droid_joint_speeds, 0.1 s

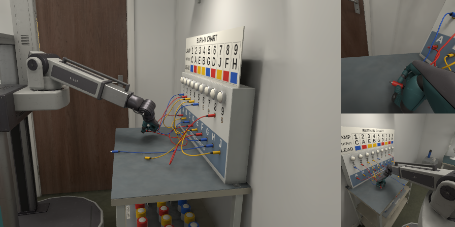R joints 27 70 110 43 -82 -73, 557 -108 28, -29 31 -91, 73 68 0, 0, tips 17 38 104, 19 58 103, 7 33 71, -8 29 64, -17 31 56. Torso joints 700. Base. Camera 330 -1456 469, 26 94 -23, 96 -26 2

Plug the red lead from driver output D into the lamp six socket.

[0.35, 0.12, -0.073, 0.12, 0.22, 0.47, 1.00, 0.000, 0.000, 0.000, 0.000, 0.000, 0.000, 0.000, 0.000, 0.000, 0.000, 0.000, 0.000, 0.000, 0.000, 0.000, 0.000, 0.000, 0.000, 0.00]
